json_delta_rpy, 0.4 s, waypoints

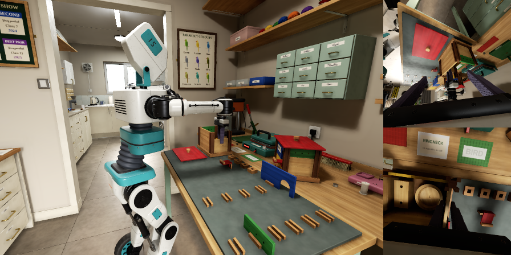R 554 -170 899, 0 0 -100, -36 -93 0, 22. L 479 137 1095, 17 -71 -68, 97 23 0, 128. Base. Camera -370 -931 1240, 64 74 -20, 76 -65 0

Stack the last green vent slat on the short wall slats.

{"right": {"position": {"x": -6.5, "y": -7.6, "z": 50.0}, "rotation": {"roll": 0.1, "pitch": 0.1, "yaw": 0.6}}, "left": {"position": {"x": -0.5, "y": -0.7, "z": -0.8}}, "base": {"forward": -0.1, "left": 0.1, "turn_left": 0.0}}
